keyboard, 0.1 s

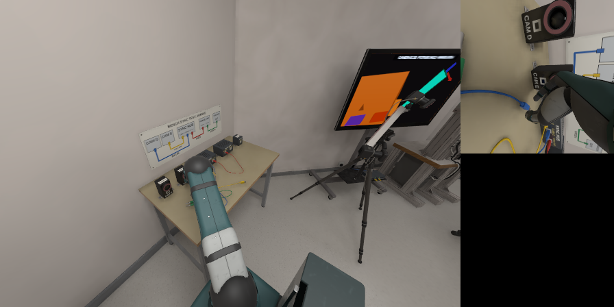R -246 775 783, 31 79 53, -89 4 46, 15, tips 15 26 124, 15 69 126, 6 44 74. Base. Head -53 34. Camera 826, 0 56 83, 100 0 0

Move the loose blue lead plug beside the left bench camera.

> d1 r1 w5 e1 j1
